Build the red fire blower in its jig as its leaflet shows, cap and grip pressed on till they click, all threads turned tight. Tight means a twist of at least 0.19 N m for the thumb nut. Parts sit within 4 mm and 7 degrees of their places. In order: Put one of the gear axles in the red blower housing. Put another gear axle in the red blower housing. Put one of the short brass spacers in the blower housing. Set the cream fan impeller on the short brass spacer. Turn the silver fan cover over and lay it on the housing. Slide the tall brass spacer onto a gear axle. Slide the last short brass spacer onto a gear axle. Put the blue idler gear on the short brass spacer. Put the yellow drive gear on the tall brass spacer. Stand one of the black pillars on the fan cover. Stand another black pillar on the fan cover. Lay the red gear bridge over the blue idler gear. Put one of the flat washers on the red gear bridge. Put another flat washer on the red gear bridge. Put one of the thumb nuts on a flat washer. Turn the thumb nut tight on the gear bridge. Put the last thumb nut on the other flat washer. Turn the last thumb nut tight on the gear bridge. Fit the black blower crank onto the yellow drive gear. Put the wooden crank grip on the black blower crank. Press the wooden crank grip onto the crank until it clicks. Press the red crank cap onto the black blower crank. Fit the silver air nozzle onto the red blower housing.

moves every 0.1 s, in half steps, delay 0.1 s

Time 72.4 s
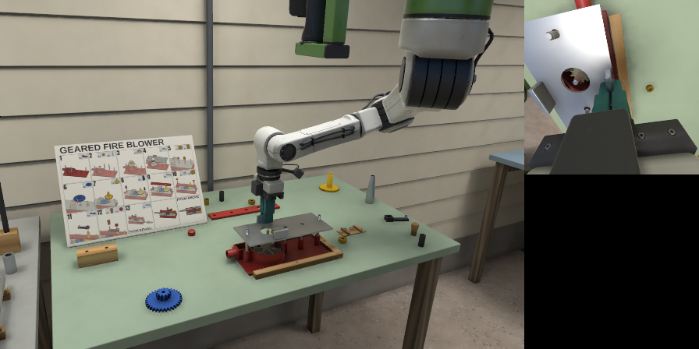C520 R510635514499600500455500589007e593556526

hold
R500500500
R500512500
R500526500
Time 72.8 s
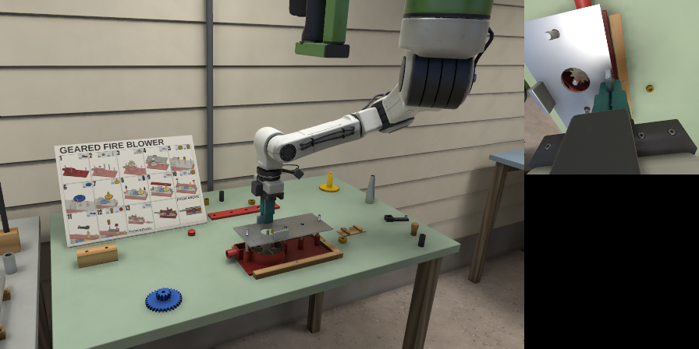C520 R510636514499600500455500589007e593556526

R501536498
R501538498
R501530498
R500522500
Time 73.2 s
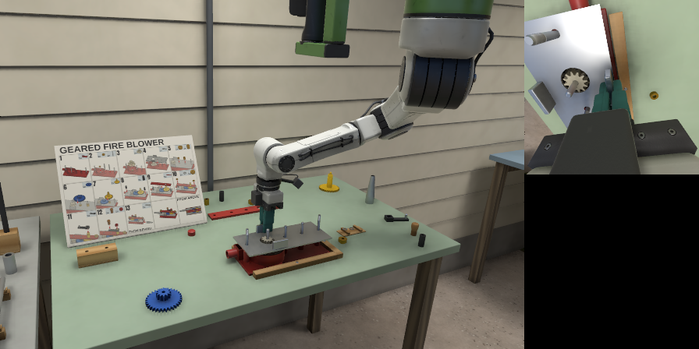C520 R510644514499600500455500589007e592561524

R500512500
R500508500
hold
hold
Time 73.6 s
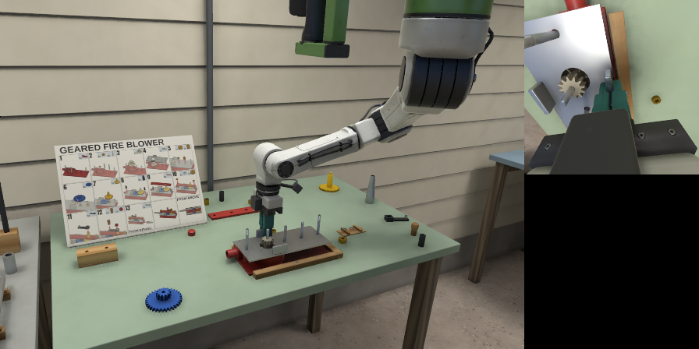C520 R510646514500600500455500589007e591562523

hold
R501500498500500500510
R501500498500500500508
hold
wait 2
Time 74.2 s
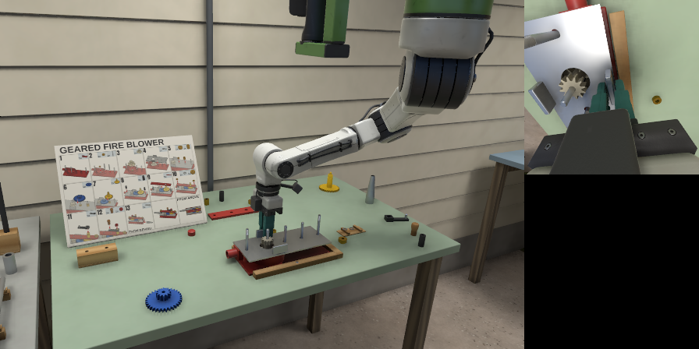C520 R510646514500600500455500589017e591562523

hold
hold
hold
R500484500
R500464500500500500516
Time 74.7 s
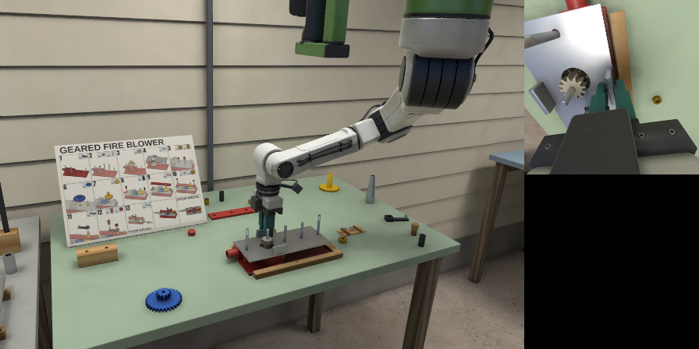C520 R510645514500600500455500589015e592561523

R495436494e502464517
R490414487e497454520
R483400479e487450520
R478396473500500500500
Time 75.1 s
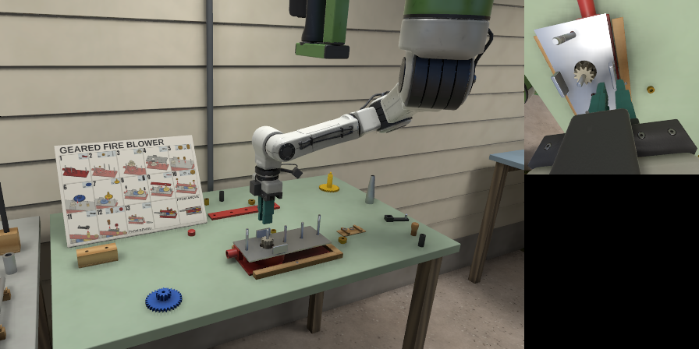C520 R508629511500600500455500589023e591553527

R473396469
R471396468
R473396467e463448515
R474396468e462442514
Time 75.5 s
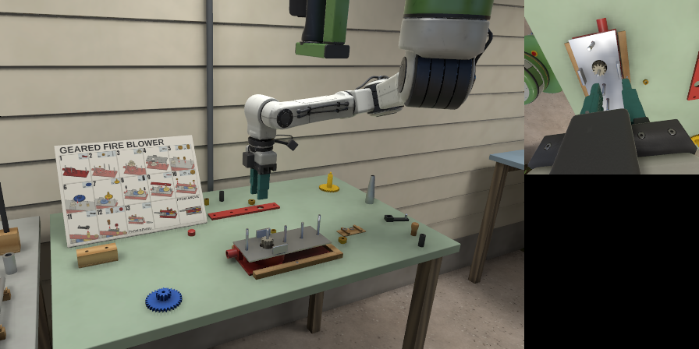C520 R502607505499600500455500589031e585543530

R474396468e463440512
R473400469e461446508
R479418474e466454505
R485442481e473464502
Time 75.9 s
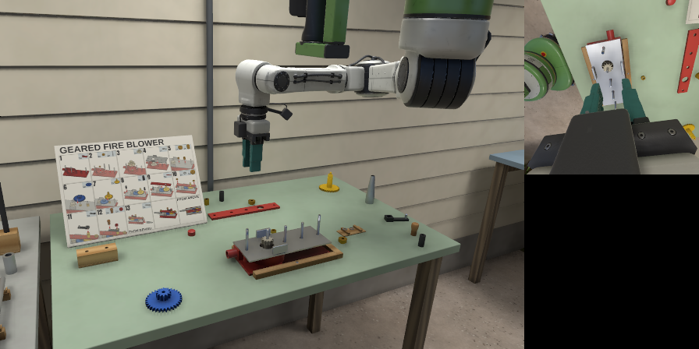C520 R497587499500600500455500589031e577531532

R493468490
hold
hold
hold
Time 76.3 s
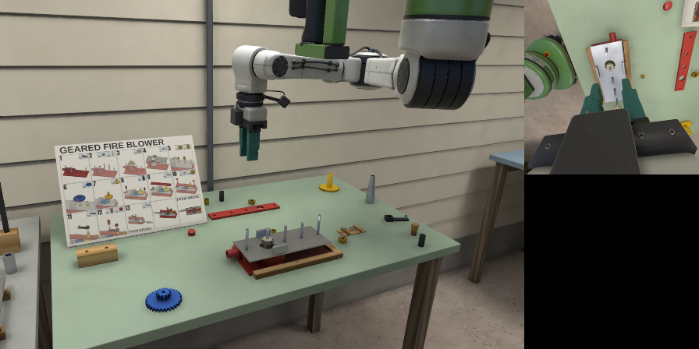C520 R496583497500600500455500589031e575529532

hold
R500500500
B499499500
B492496500
B480490500
B470484500
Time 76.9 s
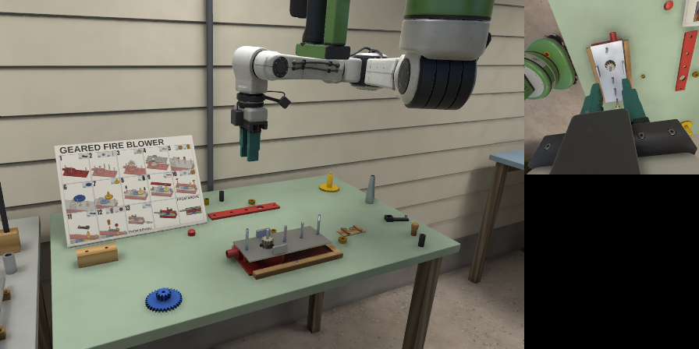C520 R498583496500600500455500589031e579529530

B468483500
B475486501
B487493501
hold
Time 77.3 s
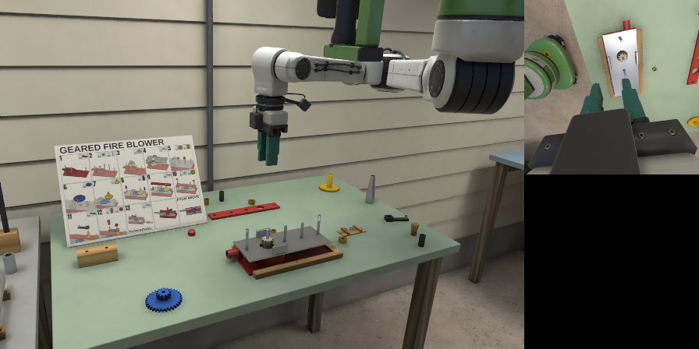C520 R510583487500600500455500589031e588529523

hold
hold
hold
hold
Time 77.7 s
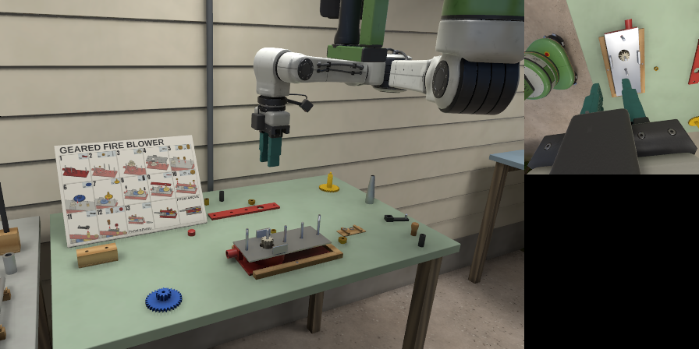C520 R509583488500600500455500589031e588529523

R500498500
R502496501
hold
hold
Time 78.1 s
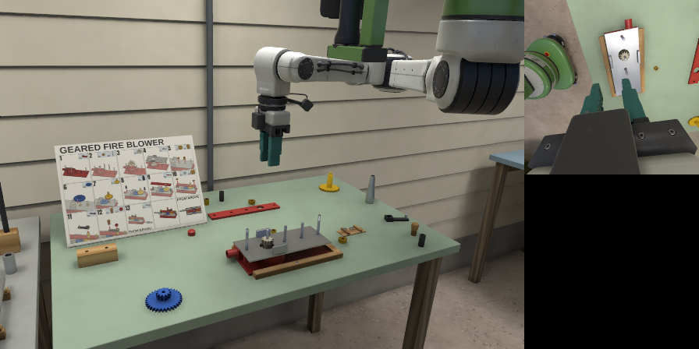C520 R510582488500600500455500589031e588529523

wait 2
R500500497e496490499
R498500496e493472500
R498500493498498499500
R498500493e491434498
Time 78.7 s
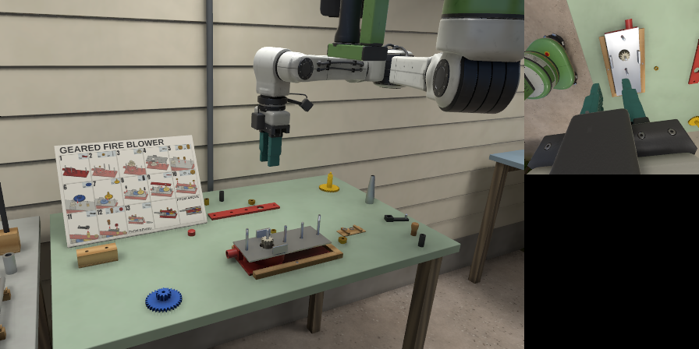C520 R509583487500600500454500589031e588525523

R498502493500498500500e491404496
Re490398490
R501500498500500500500e487412485
R502498504500502500500e489414482
